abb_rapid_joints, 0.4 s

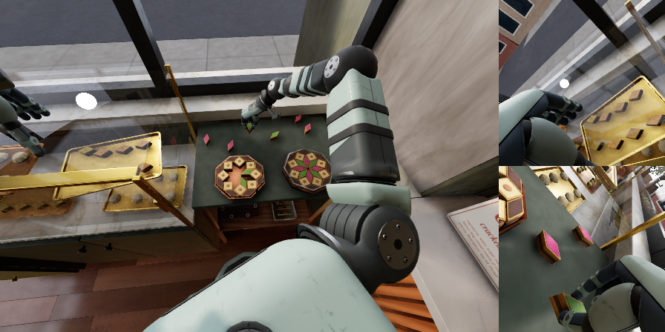R joints 117 33 5 72 -23 -36 -73, 581 -305 59, 1 -1 -100, 53 85 0, 7, tips 13 25 105, 13 52 106, 5 37 58, -8 34 52. L joints 163 30 54 105 66 -26 -19, 471 165 393, 0 0 -100, -100 0 0, 81, tips 13 10 103, 18 -89 104, 3 -89 105, -11 -90 102. Torso joints 837. Base. Head -30 58. Camera 115 -36 615, 46 -26 -85, -50 -87 0
T_ROB_R: MoveAbsJ [116.9,32.9,4.7,72.3,-22.9,-35.7,-72.6], vmax, fine, tool0;
T_ROB_R: g_MoveTo 7.0;
T_ROB_R: Set_thumb [12.6,25.0,104.7];
T_ROB_R: Set_index [13.2,51.9,106.0];
T_ROB_R: Set_middle [4.9,37.3,57.9];
T_ROB_R: Set_ring [-8.1,33.7,51.8];
T_ROB_L: MoveAbsJ [163.3,29.6,53.9,104.9,66.3,-25.8,-19.4], vmax, fine, tool0;
T_ROB_L: g_MoveTo 80.6;
T_ROB_L: Set_thumb [12.6,10.3,103.3];
T_ROB_L: Set_index [17.8,-89.0,104.3];
T_ROB_L: Set_middle [3.3,-89.5,105.3];
T_ROB_L: Set_ring [-10.6,-90.1,102.1];
Set_torso [837.0];
Set_base [0.0,0.0,0.0];
Set_head [-29.9,58.1];

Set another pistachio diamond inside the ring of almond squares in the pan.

T_ROB_R: MoveAbsJ [127.0,28.6,0.7,95.2,-22.3,-28.1,-82.6], vmax, fine, tool0;
T_ROB_R: g_MoveTo 0.0;
T_ROB_R: Set_thumb [13.5,30.3,103.6];
T_ROB_R: Set_index [13.8,46.9,104.7];
T_ROB_R: Set_middle [4.9,37.2,58.0];
T_ROB_R: Set_ring [-8.1,34.7,51.0];
T_ROB_L: MoveAbsJ [163.2,29.6,53.9,104.9,66.2,-25.7,-19.3], vmax, fine, tool0;
Set_base [0.1,0.1,0.0];
